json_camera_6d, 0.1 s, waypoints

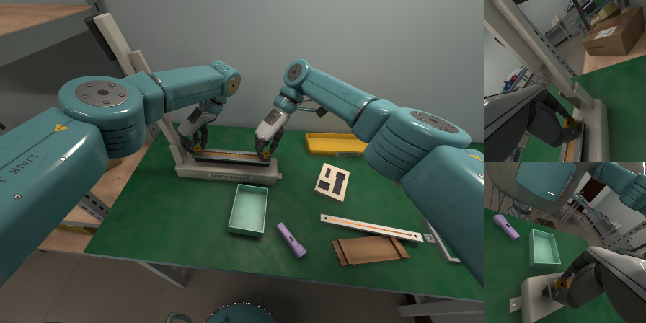R 73 -25 559, 0 66 75, -81 44 -39, 10, tips 16 29 124, 15 64 125, 7 44 63. L -142 -42 573, 0 66 75, 81 -44 39, 11, tips 16 -29 124, 15 -64 125, 6 -45 62. Base. Camera 513, 0 -66 -75
{"right": {"position": [0.073, -0.025, 0.559], "rotation": [0.585, 0.607, -0.538, -0.811, 0.439, -0.386], "gripper": 0.010, "thumb": [0.016, 0.029, 0.124], "index": [0.015, 0.064, 0.125], "middle": [0.007, 0.044, 0.063]}, "left": {"position": [-0.142, -0.042, 0.573], "rotation": [-0.585, -0.607, 0.538, 0.811, -0.435, 0.390], "gripper": 0.011, "thumb": [0.016, -0.029, 0.124], "index": [0.015, -0.064, 0.125], "middle": [0.006, -0.045, 0.062]}, "base": [0.000, 0.000, 0.000]}

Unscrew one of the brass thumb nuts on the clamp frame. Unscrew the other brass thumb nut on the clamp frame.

{"right": {"position": [0.073, -0.025, 0.559], "rotation": [0.552, 0.627, -0.550, -0.834, 0.416, -0.362], "gripper": 0.009, "thumb": [0.015, 0.028, 0.124], "index": [0.015, 0.064, 0.125], "middle": [0.006, 0.044, 0.064]}, "left": {"position": [-0.142, -0.043, 0.574], "rotation": [-0.552, -0.626, 0.551, 0.834, -0.412, 0.367], "gripper": 0.009, "thumb": [0.016, -0.029, 0.124], "index": [0.015, -0.064, 0.125], "middle": [0.006, -0.045, 0.063]}, "base": [0.000, 0.000, -0.001]}
